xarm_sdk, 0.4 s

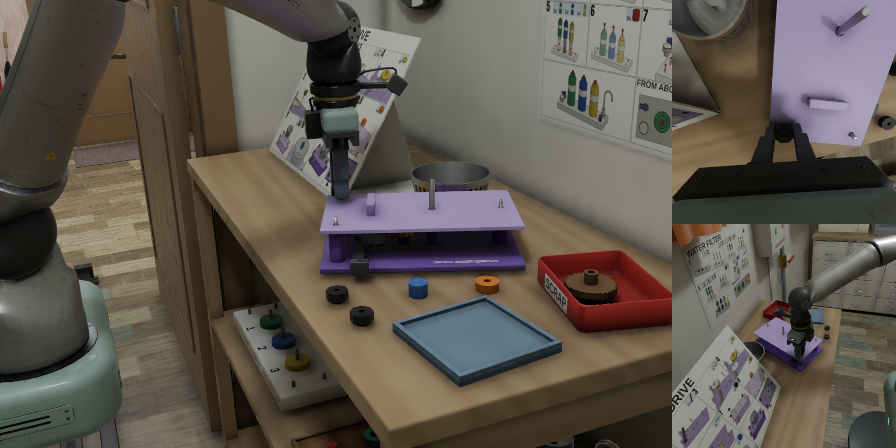R 488 26 882, 0 0 -100, -24 -97 0, 25. Base. Camera 128 -935 1214, 32 88 -35, 93 -36 -5
arm.set_servo_cartesian([487.5, 26.1, 882.3, 179.8, -0.1, -14.1])
arm.set_gripper_position(192)
base.move(0.0, 0.0, 0.0)

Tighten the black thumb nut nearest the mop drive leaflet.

arm.set_servo_cartesian([487.6, 26.1, 882.4, 179.9, 0.0, -68.1])
arm.set_gripper_position(0)
base.move(0.0, 0.2, 0.0)
